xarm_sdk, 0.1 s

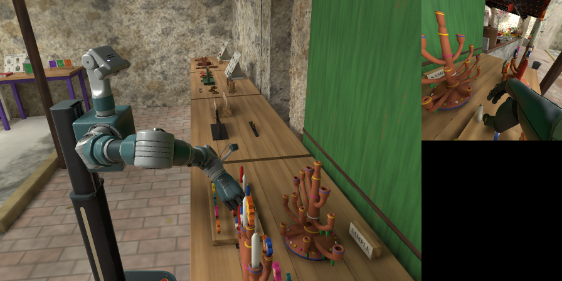R 564 -200 130, 50 2 -86, 28 -95 14, 30, tips 15 25 124, 24 69 126, 6 69 125, -10 40 66, -21 39 60. Base. Camera 525 -1064 759, -8 91 -40, 100 6 -6
arm.set_servo_cartesian([563.6, -199.6, 129.6, 170.5, -28.9, 21.2])
arm.set_gripper_position(262)
arm.move_thumb(14.9, 24.6, 124.3)
arm.move_index(23.9, 68.9, 125.7)
arm.move_middle(6.0, 69.4, 125.4)
arm.move_ring(-9.6, 40.0, 65.9)
arm.move_little(-20.9, 39.3, 59.9)
base.move(0.0, 0.0, 0.0)

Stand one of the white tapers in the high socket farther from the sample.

arm.set_servo_cartesian([574.7, -199.1, 106.8, 170.7, -28.9, 21.6])
arm.move_thumb(14.6, 23.9, 124.0)
arm.move_index(23.9, 68.1, 125.2)
arm.move_middle(6.0, 69.0, 124.9)
arm.move_ring(-9.7, 40.0, 65.8)
arm.move_little(-21.0, 38.8, 60.3)
